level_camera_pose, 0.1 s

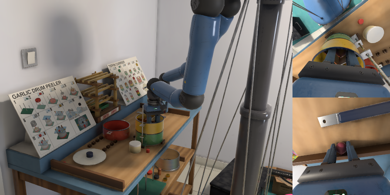R 137 664 1838, 1 100 -1, -91 1 42, 34. L 51 590 1374, 0 100 0, -94 0 -35, 34. Base. Camera 1480, 1 30 95, 100 -3 0
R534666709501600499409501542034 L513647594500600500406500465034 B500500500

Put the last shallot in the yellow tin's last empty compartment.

R534666710501600500409501542000 L513647594500600500406500465049
